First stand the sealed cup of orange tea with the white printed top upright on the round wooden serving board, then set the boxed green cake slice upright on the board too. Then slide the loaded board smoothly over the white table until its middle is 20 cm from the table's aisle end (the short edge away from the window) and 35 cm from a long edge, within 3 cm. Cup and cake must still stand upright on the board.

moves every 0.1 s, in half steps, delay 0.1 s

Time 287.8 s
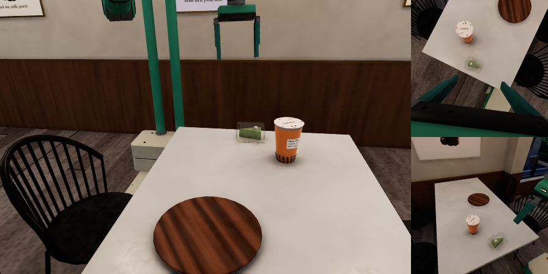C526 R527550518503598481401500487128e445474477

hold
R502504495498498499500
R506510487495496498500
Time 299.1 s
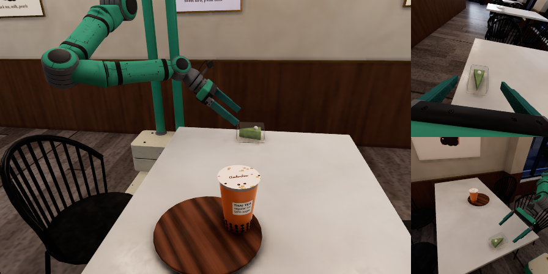C526 R527602506576564489487500401128e383547479

hold
hold
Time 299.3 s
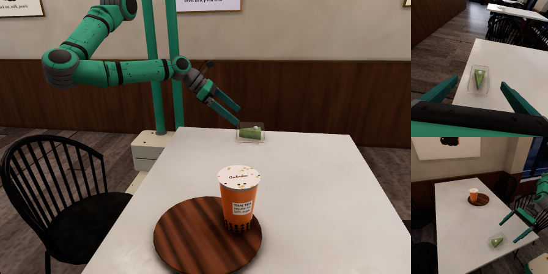C526 R527603506576564490487500401128e383547479

hold
R505508498
R514516498
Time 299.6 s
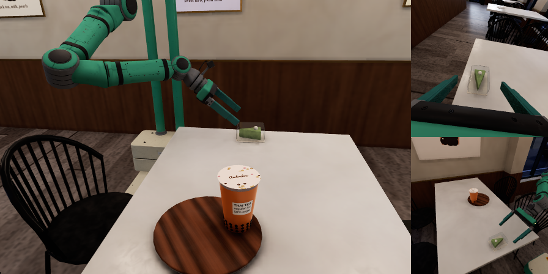C526 R527603506576564489486500401128e383547479

R530528496
R542540495500498500492
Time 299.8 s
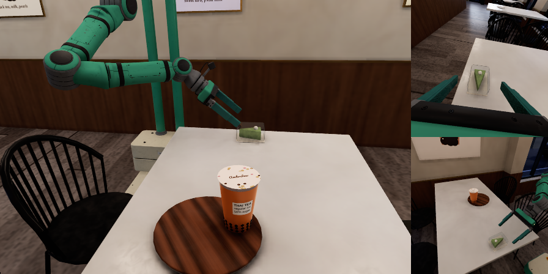C526 R529605506576564490486500401128e386550479

R549550494e547528504
R552552493500500500494e550530505
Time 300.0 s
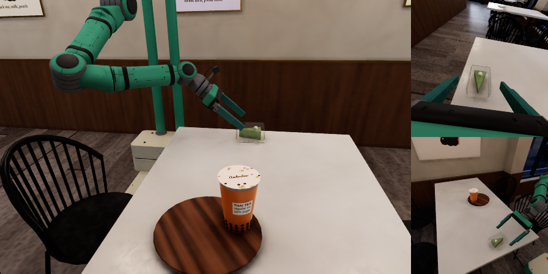C526 R535610505576564490487500401120e391553480

R546546495e544528509
R536536494e533522509
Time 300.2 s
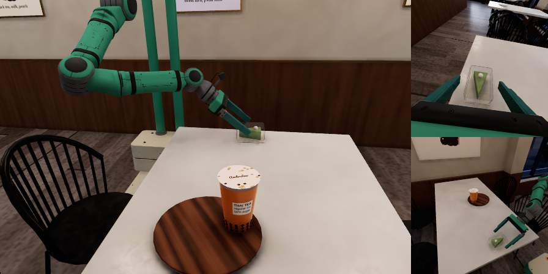C526 R540616504576565490487500401114e397556481

R524524496e522516506
R516516499e515512505
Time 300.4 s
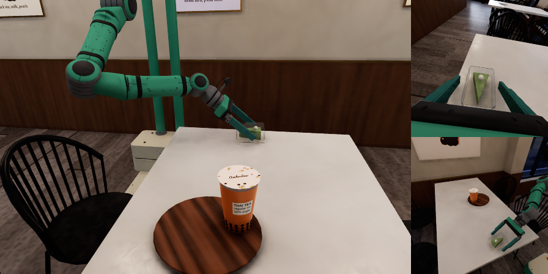C526 R544620504576565490487500401114e400558481

R507508499e507506503
R502502501500500500497e502502501
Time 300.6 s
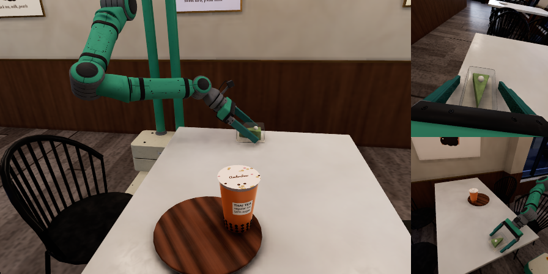C526 R545621504576565490487500401114e401558482

R500500500e500502500
R500500500500500500461
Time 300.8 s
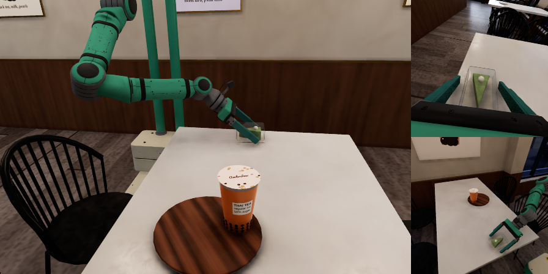C526 R545621504576565490487500401111e401558482

hold
hold
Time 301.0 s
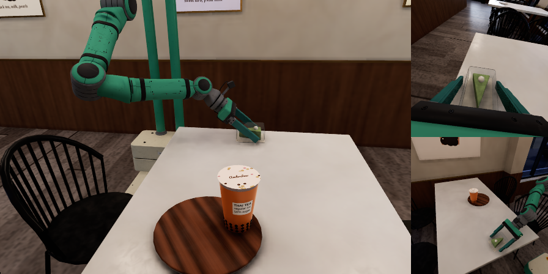C526 R545621504576565490487500401079e400558482

hold
hold
R500500500500500500495
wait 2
R500490500500502500500
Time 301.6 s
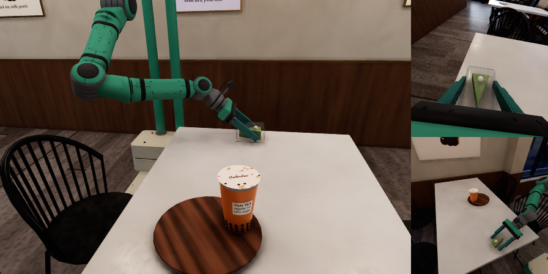C526 R545621504576565490487500401080e400558482

R499476497500506500500
R497454492500508500500e498490495
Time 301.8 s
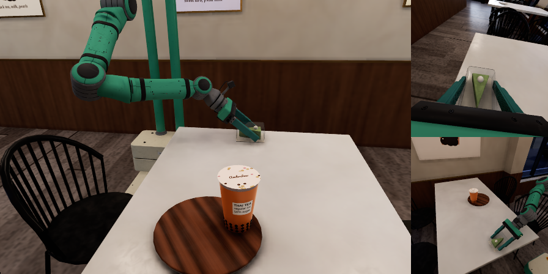C526 R545620504576565489486500401080e400559482

R491440485500512500500e494482489
R478448466500514500500e480480491
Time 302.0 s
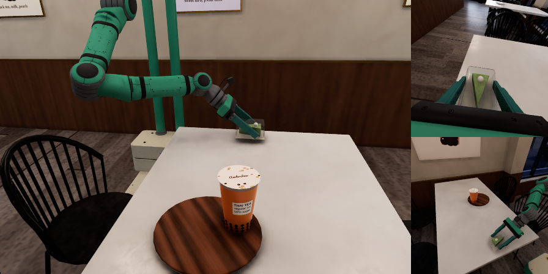C526 R545614503575565487482500402080e400557481

R466462445498514499500e463482494
R453480426500516500500e447486500
